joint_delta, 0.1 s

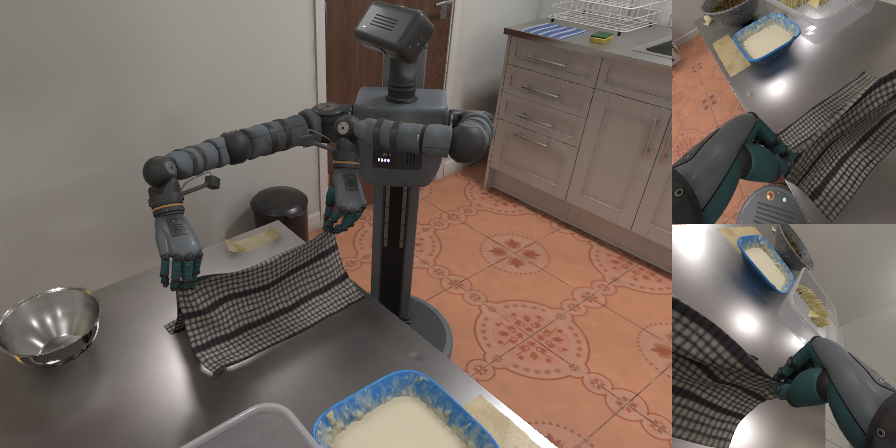R joints 90 50 -68 41 99 -73 -58, 589 -387 163, 14 -11 -98, 74 68 3, 0, tips 16 38 125, 22 51 126, 4 48 126, -13 47 122, -28 49 109. L joints 106 -5 -87 101 80 -95 146, 353 -144 163, -4 -39 -92, -82 -52 26, 0, tips 14 -40 125, 20 -47 125, 4 -51 126, -12 -47 122, -27 -49 109. Torso joints 560. Camera 1356 23 832, -83 -12 -55, -14 99 -1

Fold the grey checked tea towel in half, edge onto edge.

R551517499503489454503501t500511497i499494498m500496498r500501500 L587498508488578551503501t502483494i499509497m501505498r500500500l500500500
